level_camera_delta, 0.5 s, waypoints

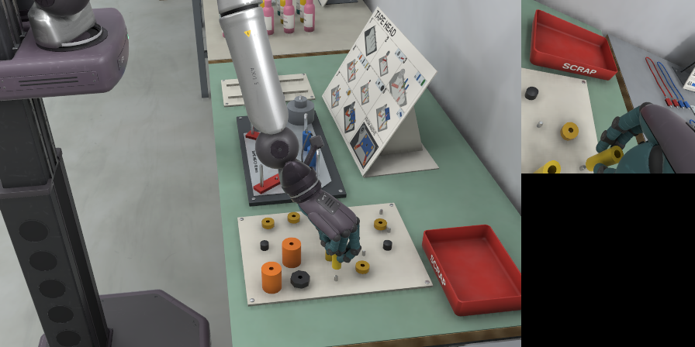R 115 772 842, 0 100 0, 86 0 -51, 10, tips 16 35 124, 24 59 125, 6 59 125, -10 40 60, -21 40 54. Base. Camera 845, -2 57 82, 100 3 0

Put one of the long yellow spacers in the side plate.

R494440607500475501490t500509497i499495499m500496498r500502496l500501497 B500500500
